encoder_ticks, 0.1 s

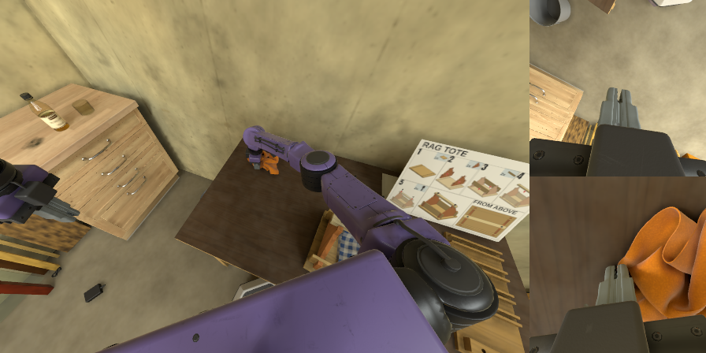R joints 74 5 81 28 -68 -81 -18, 660 -152 16, 5 -3 -100, 91 -41 6, 2. L joints 85 81 118 119 -23 -143 -11, 400 350 342, 0 0 -100, -95 30 0, 3. Torso joints 825. Base. Head -17 55. Camera 120 -21 711, 55 -17 -82, -30 -95 0
2885,2109,2971,2363,1273,1122,1842,2,3020,2969,3386,3407,1787,422,1923,3,825,0,0,2048,1849,2671

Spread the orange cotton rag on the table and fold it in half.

2910,2147,2965,2436,1281,1104,1882,3,3021,2970,3386,3408,1787,422,1922,7,826,0,0,2048,1850,2671
